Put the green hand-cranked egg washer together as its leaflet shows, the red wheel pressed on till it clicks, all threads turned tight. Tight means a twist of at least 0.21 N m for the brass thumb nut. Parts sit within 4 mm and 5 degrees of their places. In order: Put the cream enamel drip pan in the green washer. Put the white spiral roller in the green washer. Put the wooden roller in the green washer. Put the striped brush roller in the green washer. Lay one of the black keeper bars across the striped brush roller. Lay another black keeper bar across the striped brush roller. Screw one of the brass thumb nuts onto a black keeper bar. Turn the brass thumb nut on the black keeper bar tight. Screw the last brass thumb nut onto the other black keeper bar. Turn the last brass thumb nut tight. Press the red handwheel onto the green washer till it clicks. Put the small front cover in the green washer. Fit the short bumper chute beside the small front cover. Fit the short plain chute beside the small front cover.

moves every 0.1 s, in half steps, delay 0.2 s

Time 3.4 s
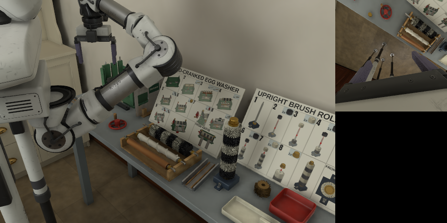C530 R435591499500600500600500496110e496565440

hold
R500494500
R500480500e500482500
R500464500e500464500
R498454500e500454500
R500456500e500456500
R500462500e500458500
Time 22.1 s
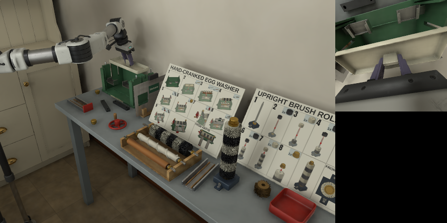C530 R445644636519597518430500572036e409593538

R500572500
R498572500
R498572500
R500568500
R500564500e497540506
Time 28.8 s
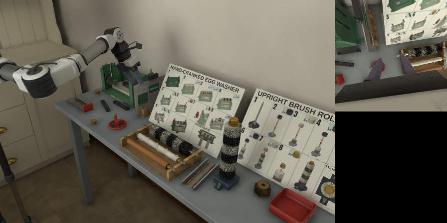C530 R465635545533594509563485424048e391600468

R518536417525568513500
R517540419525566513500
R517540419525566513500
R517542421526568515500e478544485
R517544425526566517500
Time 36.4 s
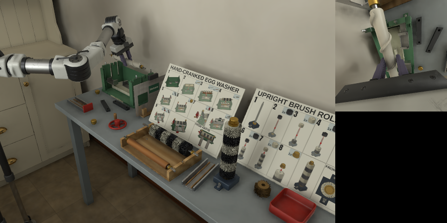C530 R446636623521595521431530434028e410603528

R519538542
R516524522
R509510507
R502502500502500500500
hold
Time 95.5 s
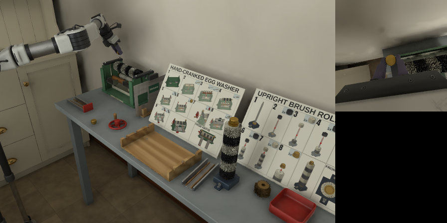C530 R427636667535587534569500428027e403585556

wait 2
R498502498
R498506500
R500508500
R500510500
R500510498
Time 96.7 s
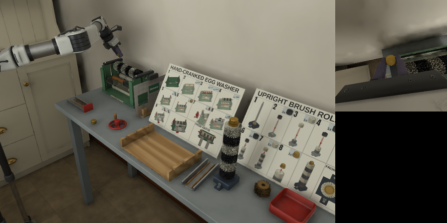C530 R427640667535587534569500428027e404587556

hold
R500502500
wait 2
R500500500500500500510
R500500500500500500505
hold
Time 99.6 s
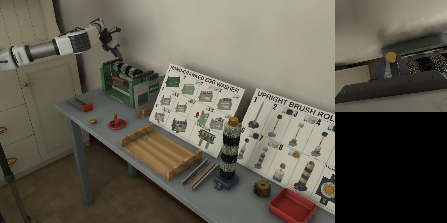C530 R424642665536587534569500428032e405587554

R544502537
R530502536
R500502520
R467500488
R454498462
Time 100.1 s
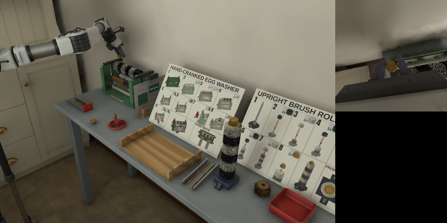C530 R429642670535587534569500428032e403589560

R470498464
R500500482
R533502512
R544502535
R530502536
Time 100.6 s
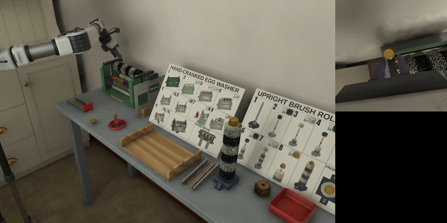C530 R426642666535587535570501428032e404588555

R500500520
R469500488
R454498462
R470498464
R500498482
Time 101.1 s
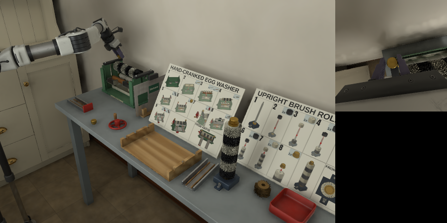C530 R425642666536587534569500428032e404588555

R531500512
R544502535
R530502536
R500502520
R467500488
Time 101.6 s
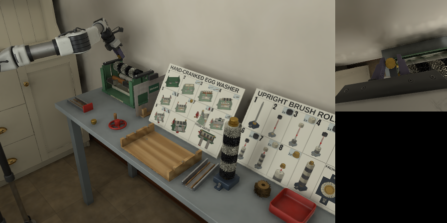C530 R430642670535587534569500428032e403589559

R454498462
R470498464
R500498482
R531502512
R544502535
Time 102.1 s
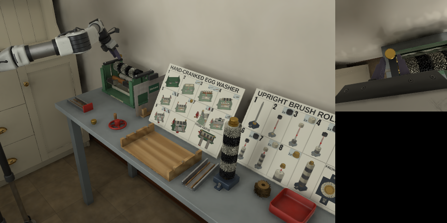C530 R425642664536587534569500428032e405587553

R530502536
R500502520
R469500488
R454498462
R470498464
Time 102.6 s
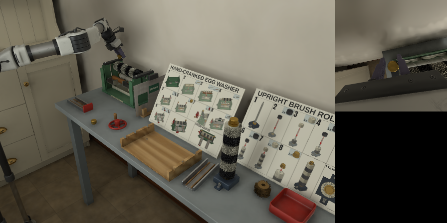C530 R428642669535587534569500428032e403588558

R500500480
R531502512
R544502535
R537502528
hold
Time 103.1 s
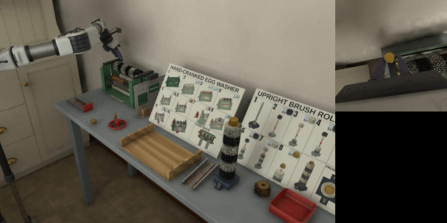C530 R429642668535587535570501428032e404588557

R506500499
hold
hold
R498500504
R487500507
R467500488
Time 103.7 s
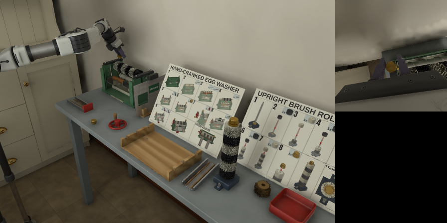C530 R430642670535587534569501428032e403589559

R456500465
R470498462
R500498480
R531502512
R544502537
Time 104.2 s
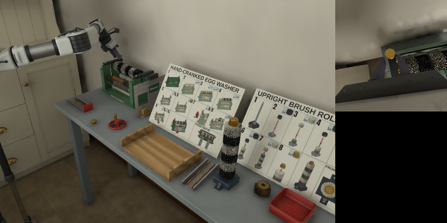C530 R425642664536587534569500428032e405587553

R530502536
R500502520
R467500488
R456498463
R470498464
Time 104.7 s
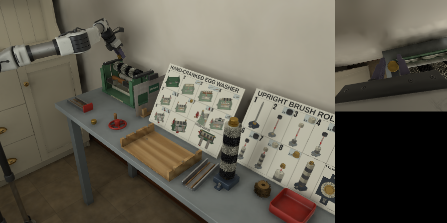C530 R428643669535587534569500428032e403588558

R500498480
R533500512
R544502537
R530502536
R500502518
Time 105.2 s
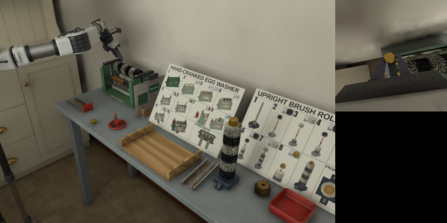C530 R429642668535587534570501428032e404588557

R469500488
R456498463
R470498464
R500500480
R531502512
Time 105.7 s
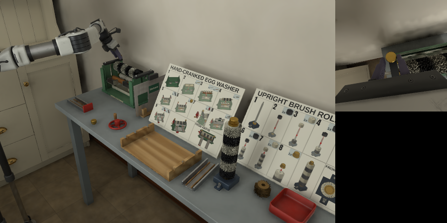C530 R424643665536587534569500428032e405587554

R544502537
R530502536
R500502520
R469500490
R456498463
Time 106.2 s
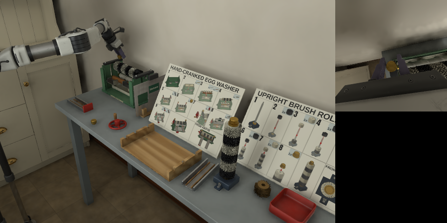C530 R429643670535587534569500428033e403589560

R470498464
R500498480
R531500512
R544502537
R530502536
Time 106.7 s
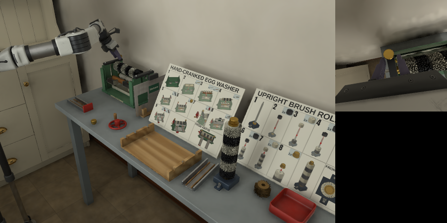C530 R426643666535587535570500428032e404588555

R500502520
R469500490
R456498463
R468498462
R498498480
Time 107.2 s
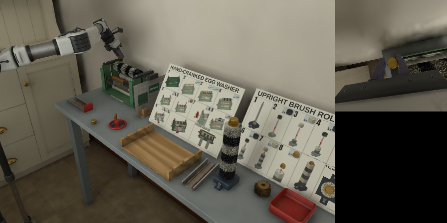C530 R425643666535587534569500428032e404588555

R533500512
R546502538
R530504536
R500502520
R469500488
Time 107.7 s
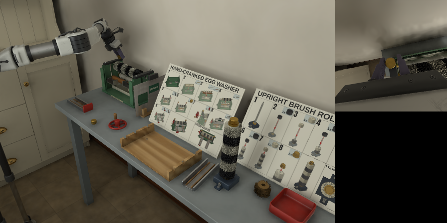C530 R430643670535587534569501428032e403589559

R456498463
R470498464
R500498480
R533502512
R542502535
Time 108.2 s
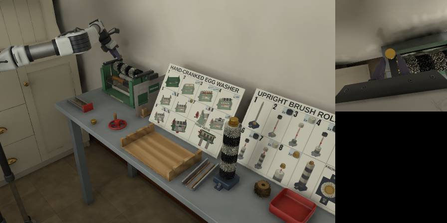C530 R425643664535587535569501428032e405587553

R522502521
R490502497500500500500
R483500490
R493498495
hold
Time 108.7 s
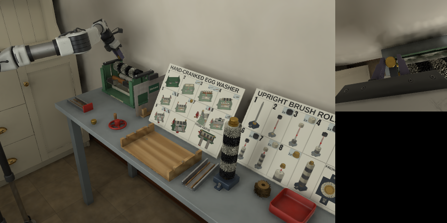C530 R427643667535587534569500428032e404588556

hold
R500500500500500500480
hold
hold
hold
hold
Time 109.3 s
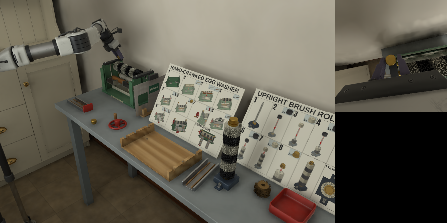C530 R427643667535587534569500428027e404588556

hold
hold
R500500500500508500500
R500500500500518500500
R500500500500522500500
R500500500500520500500
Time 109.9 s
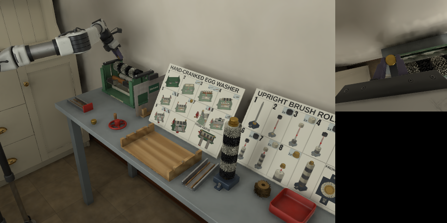C530 R427643667537587532565500424027e403588557

R500500500500512500500
hold
hold
R500500500500502500515
hold
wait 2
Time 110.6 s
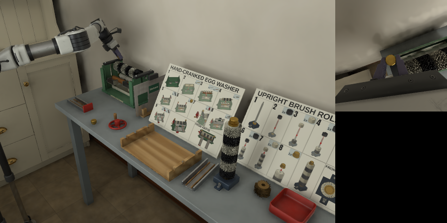C530 R427643667540587529558500419027e403587559

hold
hold
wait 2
R493484495
R486470484
R475462459500496504500
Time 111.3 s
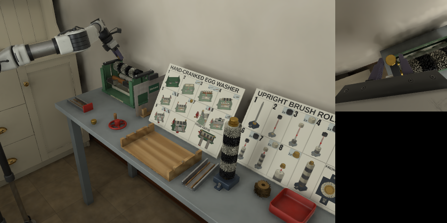C530 R427643667540587529558500418042e403587559

R467464434497490510500
R468482412495488511500
R471504400495486511500
R476520395495488509500
R480524393493488507500
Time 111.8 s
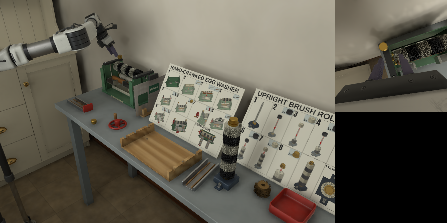C530 R420636651533590529563502422042e407582540

R480530393491490505500
R482532393491490505500
R484534393492490503500
R486536394490490501500
R486538394490492499500
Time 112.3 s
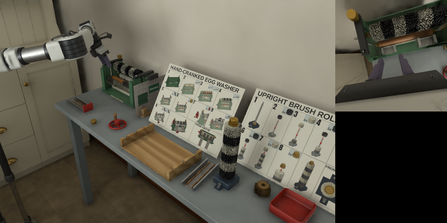C530 R415642622526593527570501429042e409583514

R486538394490492499500
R488538396492492499500
R488538396494492499500
R488538398494490499500
R488540398496490500500
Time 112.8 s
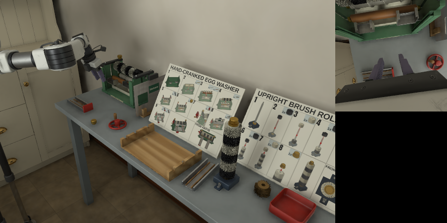C530 R411653594526594522576494435042e402585488

R487540400500490500500
R487542400502490502500
R487542400504490504500
R489542404505490507500
R490540416505490507500
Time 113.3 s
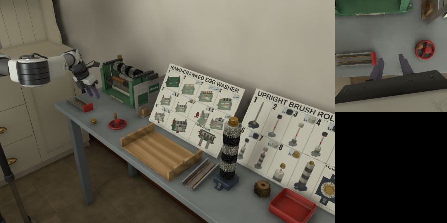C530 R408664566523594523582494443042e384589461

R492534433505490505500
R495524455
R499514476
R499508490500500502500
hold
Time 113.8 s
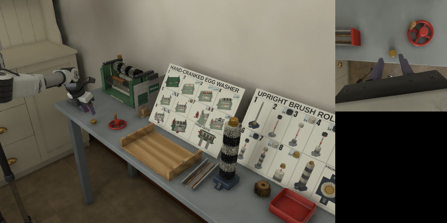C530 R406672548517594529586500449042e368592448

hold
hold
hold
R504510502
R505524507
R509540513
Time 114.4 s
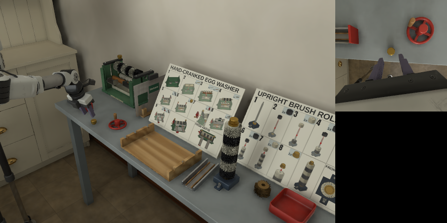C530 R406673547517594529586501449042e368593448

R508550515
R509548513
R507540513500500498500
R505526509
R504514504
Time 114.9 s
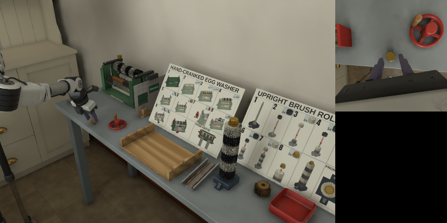C530 R408684550517594529586501449042e373602451

hold
hold
R500500500
hold
R500500500500500500471
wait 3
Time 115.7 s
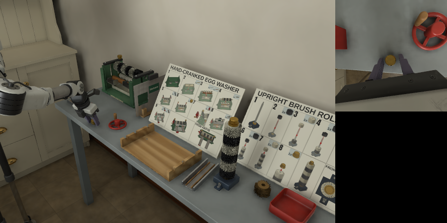C530 R409687551517594529586500449042e374603452

hold
hold
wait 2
R500484500
R500462502
R507436507498502500500
